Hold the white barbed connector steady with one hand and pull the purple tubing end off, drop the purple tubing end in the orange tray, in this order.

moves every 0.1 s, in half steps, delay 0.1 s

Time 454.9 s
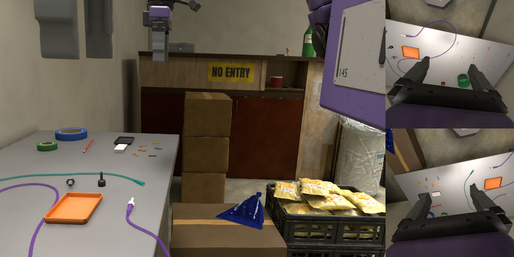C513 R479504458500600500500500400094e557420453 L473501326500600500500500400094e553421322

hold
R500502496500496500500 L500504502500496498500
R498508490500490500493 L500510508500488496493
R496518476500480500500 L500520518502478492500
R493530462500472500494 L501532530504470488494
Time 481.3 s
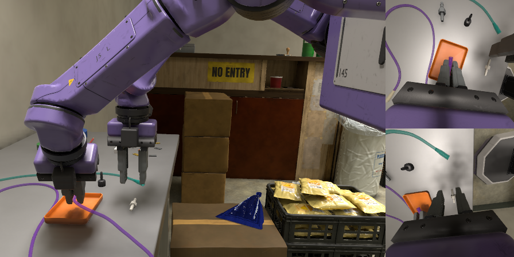C513 R470565405500600500600500502030e523456438 L445570389490587549599502517009e519476344

R499460562 L498518510
R499474548 L498510504
R499484532
R500492516
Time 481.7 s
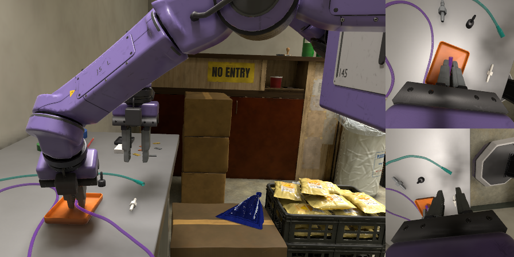C513 R470558415500600499600500502030e526449446 L444573391490587549598500519009e519482345

hold
R500498500
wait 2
L500500500500500500515
hold
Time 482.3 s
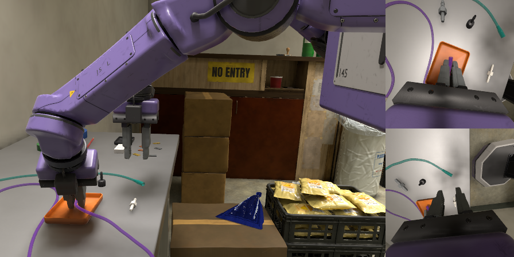C513 R470557416500600500600500502030e526448447 L444574391490587549598500519009e519483345

hold
hold
L502498500
L502488498
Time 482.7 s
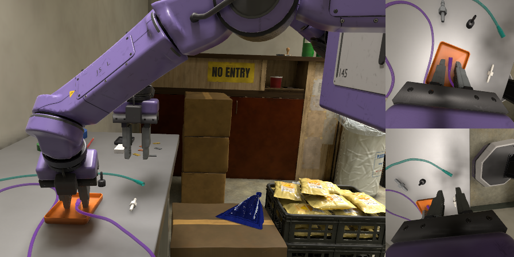C513 R470557416500600500600500502030e526448447 L444574391490587549598500519024e519483345

L502474498
L500450492
L502430486
L502416476
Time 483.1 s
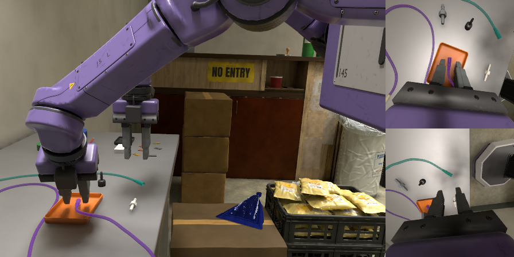C513 R470557416500600500600500502030e526448447 L444570391490587549598500519024e519478345

L503416466
L505424458
L505436456
L505456464
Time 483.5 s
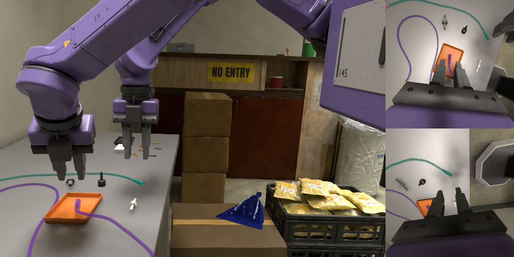C513 R470557416500600500600500502030e526448447 L445555385490587549598501519024e521465342

L504472474
hold
L500494494
L500500498500500498500
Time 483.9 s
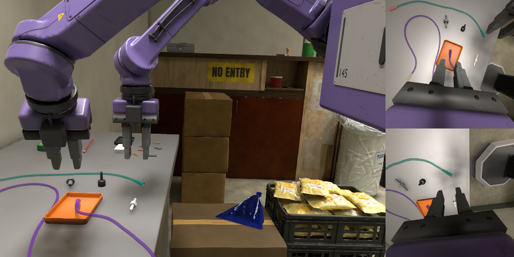C513 R470557416500600500600500502030e526448447 L445549380490587549598501519024e522459339

hold
hold
hold
hold
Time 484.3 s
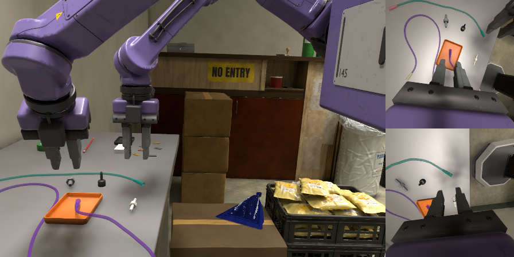C513 R470557416500600500600500502030e526448447 L445549380491587549598500519024e522459339

hold
hold
hold
hold
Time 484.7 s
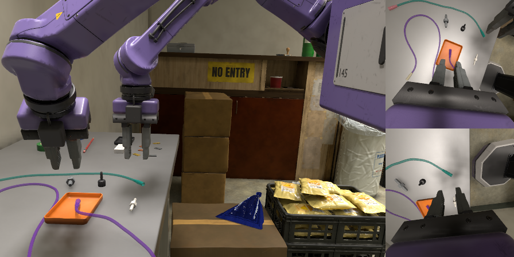C513 R470557416500600500600500502030e526448447 L445549380491587549598500519024e522459339

hold
hold
hold
hold
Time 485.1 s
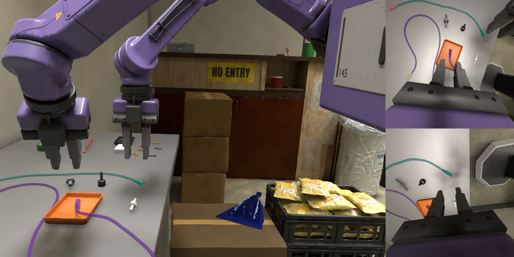C513 R470557416500600500600500502030e526448447 L445549380491587549598500519024e522459339

done
